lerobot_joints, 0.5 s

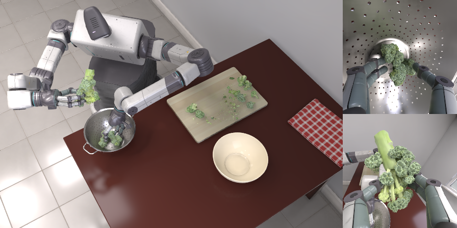R joints 116 -4 -14 59 109 -89 25, 707 103 436, -34 94 -4, 82 32 48, 43, tips 0 -41 145, 12 17 147, -12 22 146. L joints -15 129 49 112 -77 52 26, 658 160 63, 42 -23 -88, 78 -40 48, 53, tips 0 36 145, 12 -34 146, -12 -34 146. Torso joints 27. Camera 1453 614 1587, -54 -11 -83, -23 97 2
{"right_j1.pos": 115.7, "right_j2.pos": -4.2, "right_j3.pos": -14.3, "right_j4.pos": 58.7, "right_j5.pos": 109.2, "right_j6.pos": -88.9, "right_j7.pos": 25.0, "right_grip.pos": 34, "right_thumb_x.pos": 0.0, "right_thumb_y.pos": -40.6, "right_thumb_z.pos": 145.3, "right_index_x.pos": 11.5, "right_index_y.pos": 16.6, "right_index_z.pos": 146.9, "right_middle_x.pos": -11.5, "right_middle_y.pos": 21.6, "right_middle_z.pos": 146.2, "left_j1.pos": -14.6, "left_j2.pos": 128.6, "left_j3.pos": 48.7, "left_j4.pos": 112.4, "left_j5.pos": -76.8, "left_j6.pos": 52.2, "left_j7.pos": 26.1, "left_grip.pos": 42, "left_thumb_x.pos": 0.0, "left_thumb_y.pos": 35.7, "left_thumb_z.pos": 145.1, "left_index_x.pos": 11.5, "left_index_y.pos": -34.4, "left_index_z.pos": 146.3, "left_middle_x.pos": -11.5, "left_middle_y.pos": -34.3, "left_middle_z.pos": 146.3, "t1.pos": 27.0}

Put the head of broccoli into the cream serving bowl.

{"right_j1.pos": 103.8, "right_j2.pos": -0.2, "right_j3.pos": -18.8, "right_j4.pos": 71.4, "right_j5.pos": 106.6, "right_j6.pos": -85.4, "right_j7.pos": 26.5, "right_grip.pos": 22, "right_thumb_x.pos": 0.0, "right_thumb_y.pos": -6.0, "right_thumb_z.pos": 135.3, "right_index_x.pos": 11.5, "right_index_y.pos": -11.7, "right_index_z.pos": 132.5, "right_middle_x.pos": -11.5, "right_middle_y.pos": -2.8, "right_middle_z.pos": 136.3, "left_j1.pos": -9.3, "left_j2.pos": 124.7, "left_j3.pos": 51.6, "left_j4.pos": 113.5, "left_j5.pos": -72.7, "left_j6.pos": 59.6, "left_j7.pos": 23.6, "left_grip.pos": 64, "left_thumb_x.pos": 0.0, "left_thumb_y.pos": 49.8, "left_thumb_z.pos": 145.1, "left_index_x.pos": 11.5, "left_index_y.pos": -48.5, "left_index_z.pos": 146.3, "left_middle_x.pos": -11.5, "left_middle_y.pos": -49.5, "left_middle_z.pos": 146.4, "t1.pos": 27.2}
